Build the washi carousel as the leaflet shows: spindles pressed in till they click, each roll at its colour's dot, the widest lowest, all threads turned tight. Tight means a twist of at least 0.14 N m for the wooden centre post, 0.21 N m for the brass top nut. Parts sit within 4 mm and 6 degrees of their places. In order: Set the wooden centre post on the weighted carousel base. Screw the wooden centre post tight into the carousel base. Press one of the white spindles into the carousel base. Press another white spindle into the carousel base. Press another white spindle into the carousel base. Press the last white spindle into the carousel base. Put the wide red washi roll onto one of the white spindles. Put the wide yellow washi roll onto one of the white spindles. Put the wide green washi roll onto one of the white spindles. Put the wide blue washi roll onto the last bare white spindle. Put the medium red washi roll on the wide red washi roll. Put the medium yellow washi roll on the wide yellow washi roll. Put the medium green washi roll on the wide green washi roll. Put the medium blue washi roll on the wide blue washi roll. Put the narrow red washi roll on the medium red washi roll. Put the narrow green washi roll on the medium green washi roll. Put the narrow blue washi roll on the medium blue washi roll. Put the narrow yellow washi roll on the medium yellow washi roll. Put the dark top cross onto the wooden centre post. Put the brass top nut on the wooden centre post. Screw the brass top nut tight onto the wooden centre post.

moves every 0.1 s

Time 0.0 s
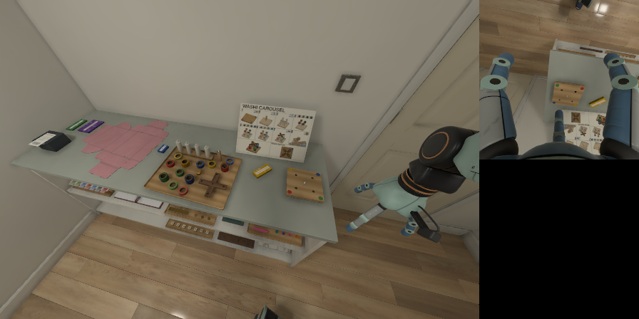C548 R592611294500600501417500556142t500418647i571541647m429541647e557513222 E534548

hold
R500496500
R501488501e500489500
R501480502e500478501
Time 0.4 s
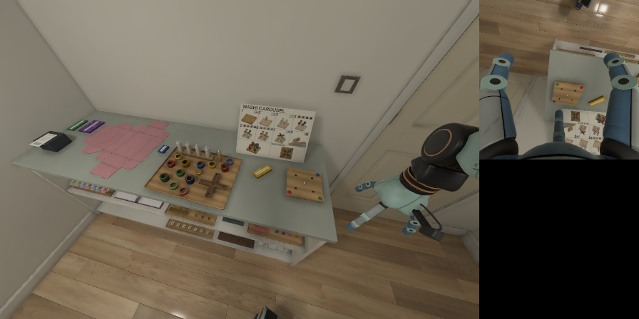C547 R593609295500600501417500556142t500418647i571541647m429541647e558514223 E534548

R502479503501500500500e501473502
R501488501500500500500e501478503
R499495498499500500500e501488502
R498501497
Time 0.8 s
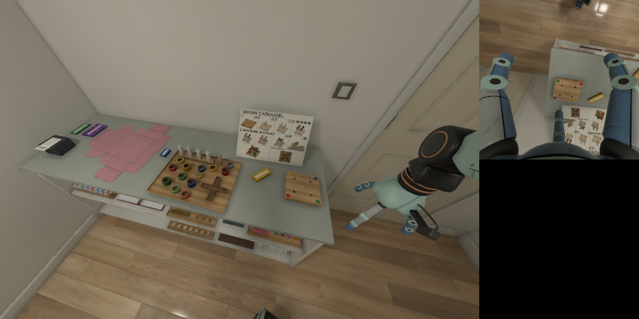C548 R593612295500600501417500556142t500418647i571541647m429541647e557512223 E534548

R498502497
hold
hold
hold
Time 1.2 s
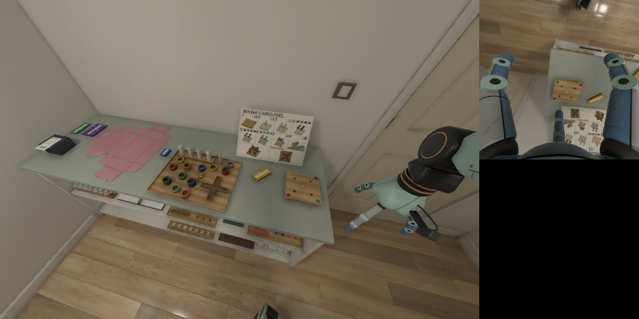C547 R593611295500600501417500556142t500418647i571541647m429541647e558512224 E534548

B501501501
B501504503
B502507505
B503511507
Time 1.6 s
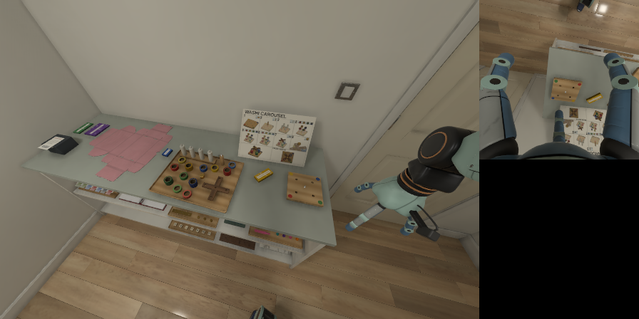C547 R593611295500600501417500556142t500418647i571541647m429541647e558512224 E534548

B505514510
B506517512
B506520515
B507523517
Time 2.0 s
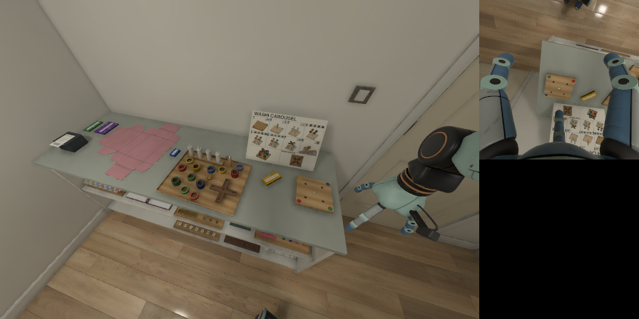C548 R593611295500600501417500556142t500418647i571541647m429541647e557512224 E534548

B508526518
B509529520
B509531522
B509533523
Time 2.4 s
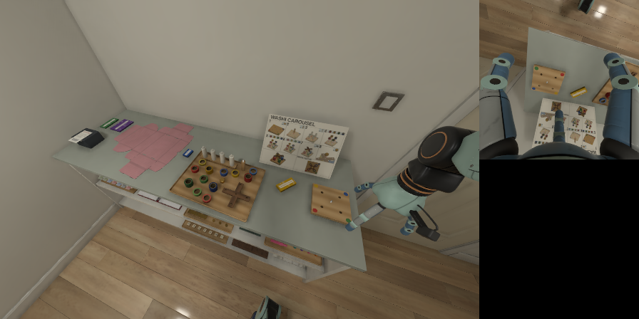C548 R593611295500600501417500556142t500418647i571541647m429541647e559512222 E534548

B510534524
B511536526
B511537527
B511538527
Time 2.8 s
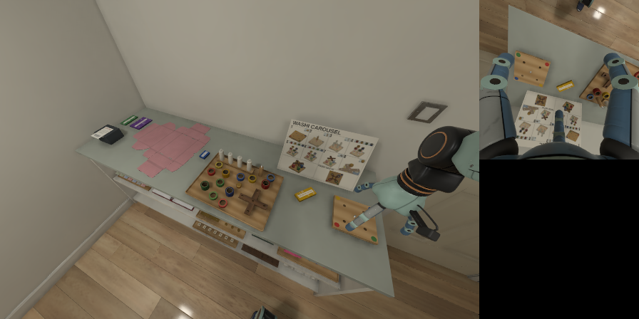C548 R593611295500600501417500556142t500418647i571541647m429541647e558512224 E534548

B511538527
B511539528
B511539527
B512539527
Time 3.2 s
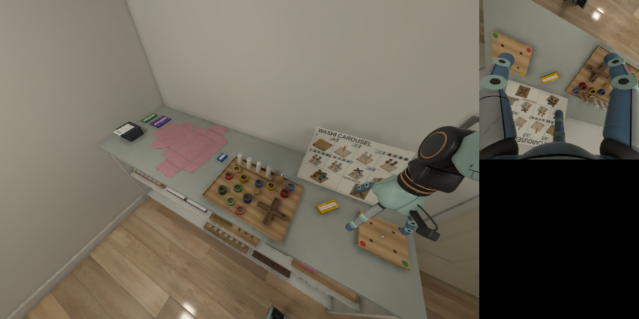C547 R593611295500600501417500556142t500418647i571541647m429541647e559512222 E534548

B512538527
B511537527
B510535526
B510534524
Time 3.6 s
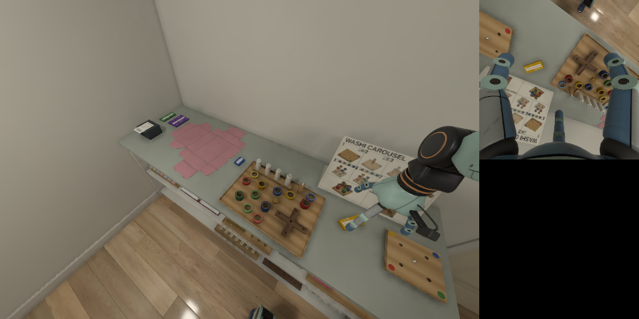C548 R593611295500600501417500556142t500418647i571541647m429541647e558512224 E534548

B510533523
B509530521
B508527520
B507525518
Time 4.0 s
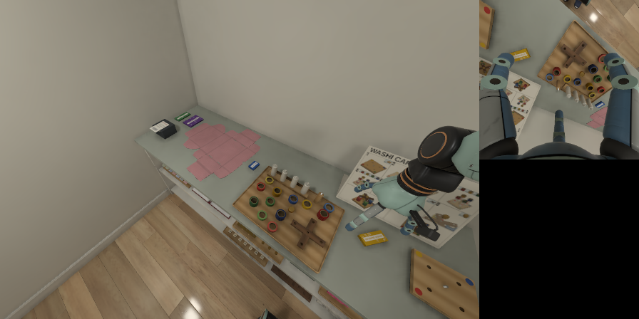C548 R593611295500600501417500556142t500418647i571541647m429541647e559512223 E534548

B507523516
B506520514
B505517512
B504513510
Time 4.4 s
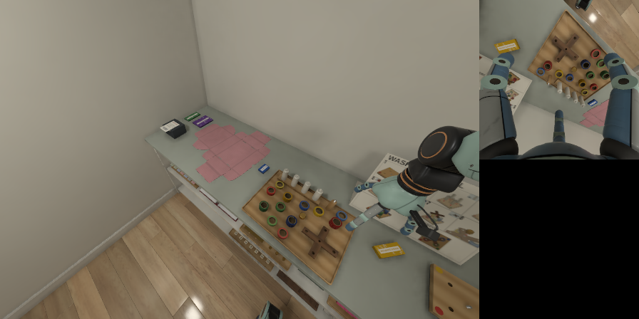C548 R593611295500600501417500556142t500418647i571541647m429541647e558512223 E534548

B503510507
B502506504
B501503502
hold
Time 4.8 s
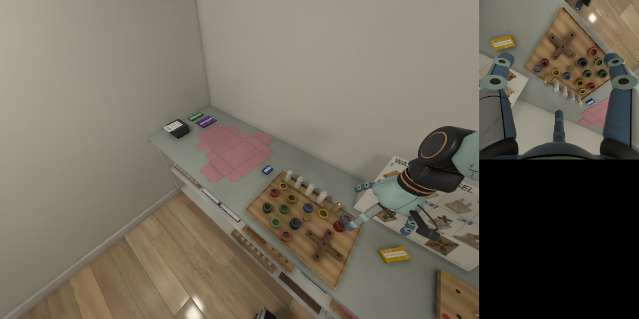C548 R593611295500600501417500556142t500418647i571541647m429541647e558512224 E534548

hold
hold
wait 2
E488500
E462500
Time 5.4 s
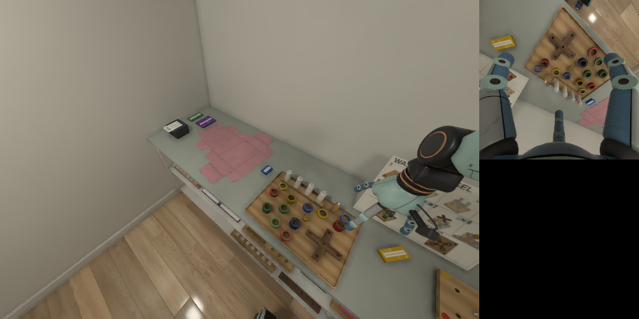C548 R592611296500600501417500556142t500418647i571541647m429541647e558512224 E534548

E429500
E399500
E383500
E385500
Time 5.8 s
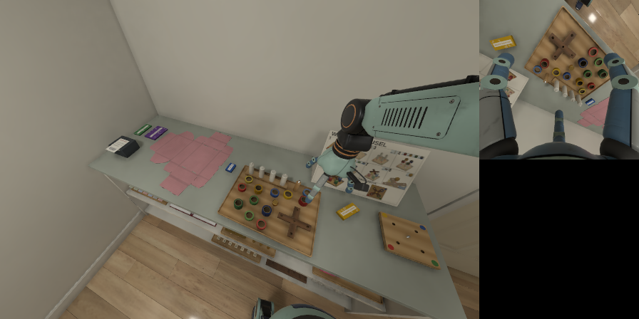C548 R560611325500600501402500521142t500418647i571541647m429541647e555512246 E512548

E404500
E437500
hold
hold
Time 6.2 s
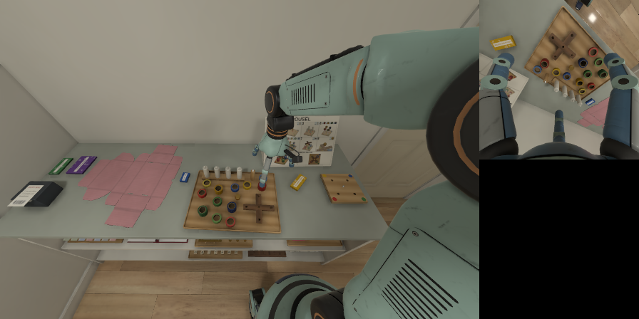C548 R526611339500600501401500489142t500418647i571541647m429541647e545512263 E494548

hold
hold
hold
hold
R498508508t500503500i497498500m503498500
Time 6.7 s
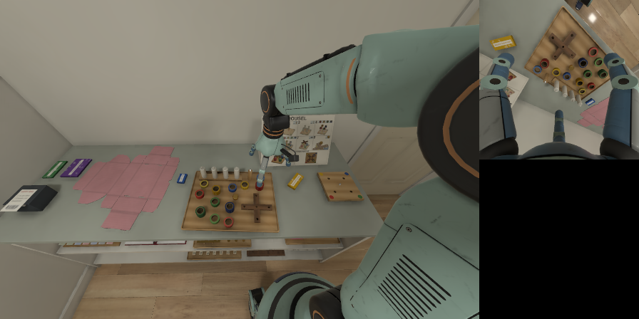C547 R523611340500600501401500487142t500418647i571541647m429541647e545512264 E492548

R496518517t500512500i490494500m510494500
R494528526i490494500m510494500
R492534533t500510499i491495499m509495499
R491537536t500507500i491495500m509495500
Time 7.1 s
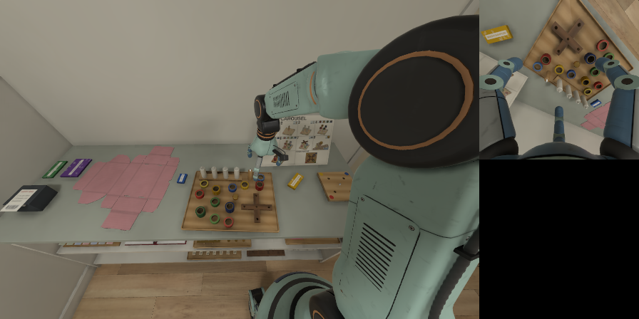C548 R521622350500600500401500487122t500431647i560534647m440534647e541517277 E492548

R491539538t500505500i490495500m510495500
R491540538t500505500i490494500m510494500
R491539537t500506500i490494500m510494500
R491540537t500508500i490494500m510494500
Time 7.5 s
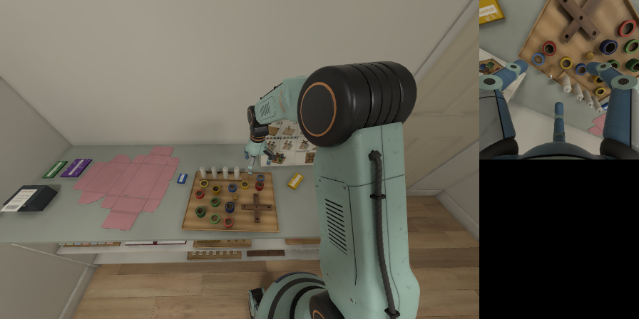C548 R517639367500600500401500487100t500438647i548528647m452528647e536530297 E492548

R491540534t500508500i490494500m510494500
R493540529t500509500i490494500m510494500
R494537523t500508500i490494500m510494500
R496529515t500509500i489494500m511494500
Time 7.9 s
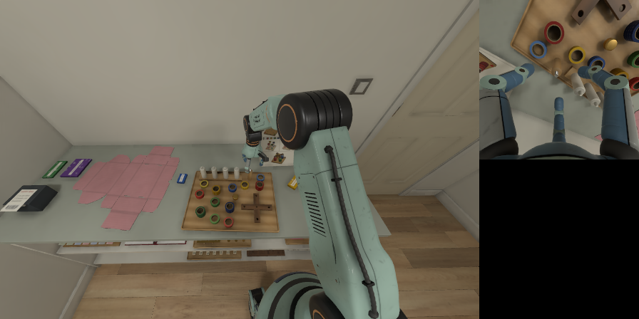C548 R513658381500600500401500487072t500450647i535520647m465520647e532544311 E492548

R498522508t500511500i489494500m511494500
R499511503t500512500i490494500m510494500
R500504500t500512500i495497500m505497500
Rt500512500i496498500m504498500
